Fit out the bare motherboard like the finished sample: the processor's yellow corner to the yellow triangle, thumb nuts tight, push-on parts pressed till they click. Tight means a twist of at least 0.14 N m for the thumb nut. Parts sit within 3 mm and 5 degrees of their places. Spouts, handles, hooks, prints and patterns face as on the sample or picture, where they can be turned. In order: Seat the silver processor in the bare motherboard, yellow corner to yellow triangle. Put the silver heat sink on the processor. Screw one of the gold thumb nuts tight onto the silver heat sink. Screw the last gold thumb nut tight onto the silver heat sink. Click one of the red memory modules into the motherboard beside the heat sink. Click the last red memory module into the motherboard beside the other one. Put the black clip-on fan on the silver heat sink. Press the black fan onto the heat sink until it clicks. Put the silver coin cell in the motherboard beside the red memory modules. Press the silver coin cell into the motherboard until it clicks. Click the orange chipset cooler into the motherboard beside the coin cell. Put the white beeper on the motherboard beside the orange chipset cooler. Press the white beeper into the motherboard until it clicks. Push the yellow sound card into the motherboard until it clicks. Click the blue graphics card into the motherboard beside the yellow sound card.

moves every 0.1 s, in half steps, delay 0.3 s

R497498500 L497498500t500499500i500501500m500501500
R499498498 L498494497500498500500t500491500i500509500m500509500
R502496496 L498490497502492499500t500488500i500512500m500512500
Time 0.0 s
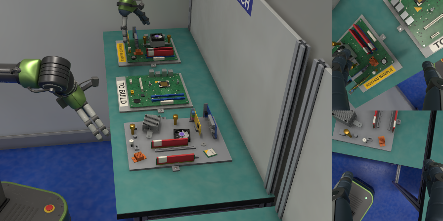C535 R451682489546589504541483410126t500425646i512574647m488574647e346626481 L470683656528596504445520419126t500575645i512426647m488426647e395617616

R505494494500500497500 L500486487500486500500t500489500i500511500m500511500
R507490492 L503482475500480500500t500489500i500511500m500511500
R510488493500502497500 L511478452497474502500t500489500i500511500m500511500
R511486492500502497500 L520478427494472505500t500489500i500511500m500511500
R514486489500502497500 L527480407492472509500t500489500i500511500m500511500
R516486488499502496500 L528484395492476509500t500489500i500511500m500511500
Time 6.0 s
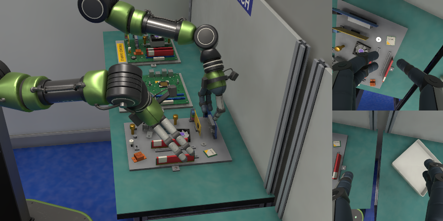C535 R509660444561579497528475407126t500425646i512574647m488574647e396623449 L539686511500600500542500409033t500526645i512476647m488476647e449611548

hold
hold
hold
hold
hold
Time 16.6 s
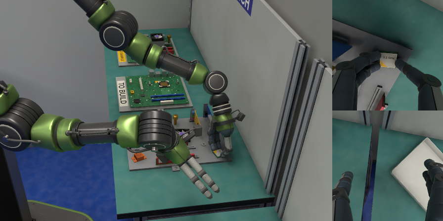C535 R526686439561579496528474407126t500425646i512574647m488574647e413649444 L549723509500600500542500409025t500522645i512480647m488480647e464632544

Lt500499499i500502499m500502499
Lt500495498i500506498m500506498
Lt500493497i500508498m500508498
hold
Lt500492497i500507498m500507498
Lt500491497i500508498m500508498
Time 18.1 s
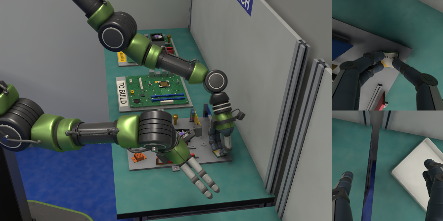C535 R526686439561579496528474407126t500425646i512574647m488574647e413649444 L549722509500600500542500409014t500517645i512486646m488486646e463633544

L477408543500508500500
L465412570500508500500
L452436599500510500500
L445460615500510500500
L440482626500510500500
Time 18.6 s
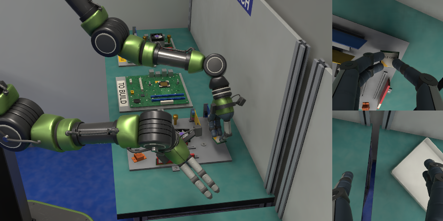C535 R526686439561579497528474407126t500425646i512574647m488574647e413649444 L547708512500600500539500408014t500517645i512486646m488486646e457639546

L438492630501508502500
L438498630501508502500
L438498630501508502500
L438500630500508500500
L438498630500510500500
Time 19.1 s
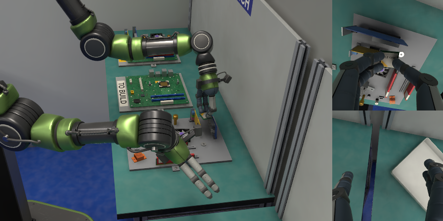C535 R526686439561579497528474407126t500425646i512574647m488574647e413649444 L537701536501600500533499406014t500517645i512486646m488486646e445648556

L437500629
L437500629501508502500
L437498629501508502500
L438498630501510502500
L440498629503510500500
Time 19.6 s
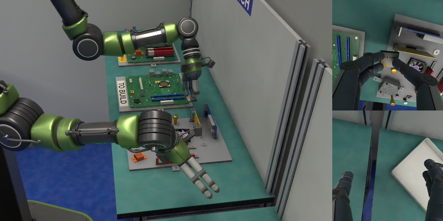C535 R526686439561579497528474407126t500425646i512574647m488574647e413649444 L525701562501600499528499404014t500517645i512486646m488486646e435653565

L440498629502508499500
L437500629500508500500
L437502629500508500500
L439514625501508502500
L443532617503508500500
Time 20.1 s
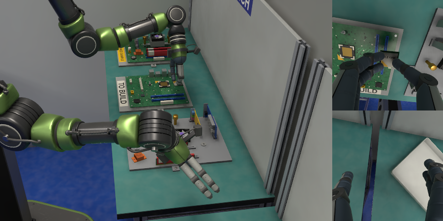C535 R526686439561579497528474407126t500425646i512574647m488574647e413649444 L513701588501600500522500402014t500517645i512486646m488486646e430654572

L455556592
L467576565501504502500
L481574537
L489562518
L495538506
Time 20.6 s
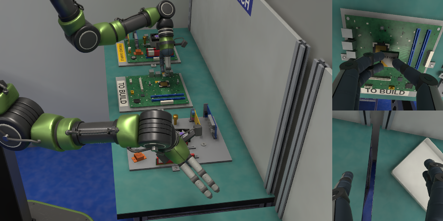C535 R526686439561579496528474407126t500425646i512574647m488574647e413649444 L503707611501600500517500401014t500517645i512486646m488486646e428654579

L496518501
hold
hold
hold
hold
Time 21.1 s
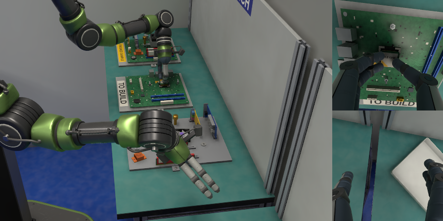C535 R526686439561579496528474407126t500425646i512574647m488574647e413649444 L501717615500600500516500401014t500517645i512486646m488486646e429653581

hold
L499498498
L500498497
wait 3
L498502501499500506500
L498504501500500510500
L500506503500498510500
L498506501500498507500
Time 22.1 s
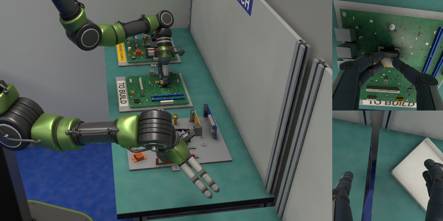C535 R526686439561579496528474407126t500425646i512574647m488574647e413649444 L501718615500600500516500401014t500517645i512486646m488486646e429653581

L497504500
L499504498
hold
L500500497
L502500496
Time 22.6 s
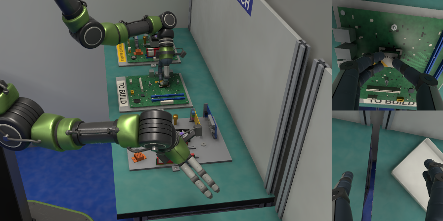C535 R526686439561579496528474407126t500425646i512574647m488574647e413649444 L501719615495600500517501401014t500517645i512486646m488486646e431651583

hold
L500500497499500498500
L499500498498500497500
L497500500496500495500
L496500501495500494500
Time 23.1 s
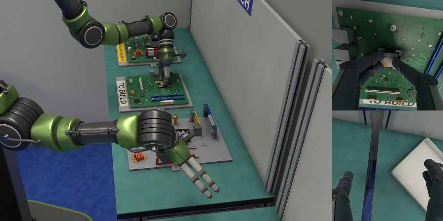C535 R526686439561579496528474407126t500425646i512574647m488574647e413649444 L502720615494600500517501402014t500517645i512486646m488486646e432651583

hold
hold
hold
hold
Lt500491497i500507498m500507498
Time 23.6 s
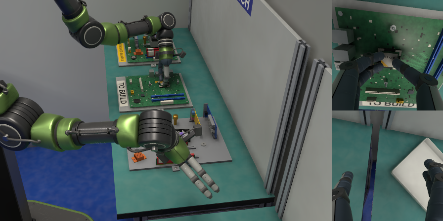C535 R526686439561579496528474407126t500425646i512574647m488574647e413649444 L502720615497600498517499401014t500517645i512486646m488486646e431651583

Lt500497499i500501499m500501499
Lt500503500i500495500m500495500
Lt500505500i500493500m500493500
Lt500506501i500492501m500493501
hold
L497490500i500495501
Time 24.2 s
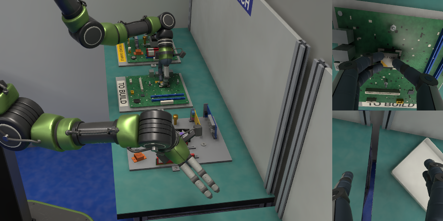C535 R526686439561579496528474407126t500425646i512574647m488574647e413649444 L502720615498600497517498401015t500517645i512485646m488485646e431651583

L496482498i500496501
L497476500i500498501
L499476498i500501500
L499482498
hold
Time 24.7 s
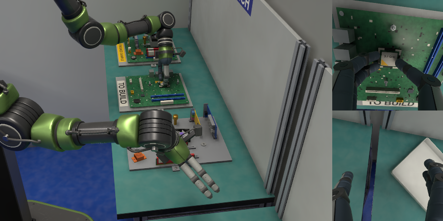C535 R526686439561579496528474407126t500425646i512574647m488574647e413649444 L502719615498600497517498401028t500523646i512477647m488478647e431652583

hold
hold
L496484498500502497500t500504500i500496500m500496500
L495470494502504496500t500512500i500488500m500488500
L492460473502508489500t500520500i500480500m500480500
L487458447502512483500t500521500i500478500m500478500
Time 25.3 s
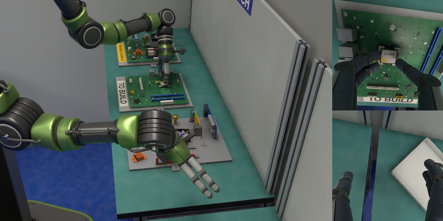C535 R526686439561579496528474407126t500425646i512574647m488574647e413649444 L502716615498600497517498401027t500523646i512478647m488478647e431652583

L483464415503514480500
L478472389503514480500
L477482371501514482500
L474488364501512484500
L473494362501512484500
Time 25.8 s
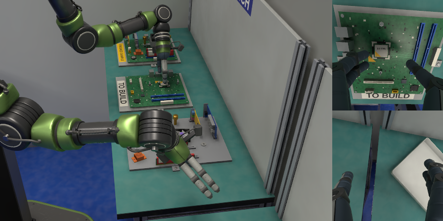C535 R526686440561579496528474408126t500425646i512574647m488574647e413649444 L501711610504600498512498401068t500543646i512458647m488458647e425655577

L473496362501512484500
L473498362501512484500
L474500361501510484500
L474502361501510484500
L474506364501512484500
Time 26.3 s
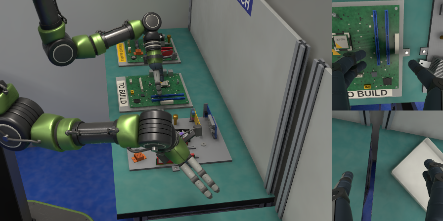C535 R526686439561579496528474407126t500425646i512574647m488574647e413649444 L496708582517599499502499400078t500548646i512453647m488453647e408660564

L475512375501514484500
L478518389501514482500
L482522418501512484500
L488524444500510487500
L493516470498506491500
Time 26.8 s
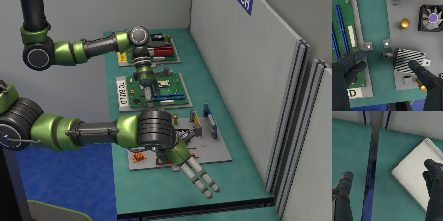C535 R526686439561579496528474407126t500425646i512574647m488574647e413649444 L492708555527596499494501400078t500548646i512453647m488453647e393660558

hold
hold
hold
hold
hold
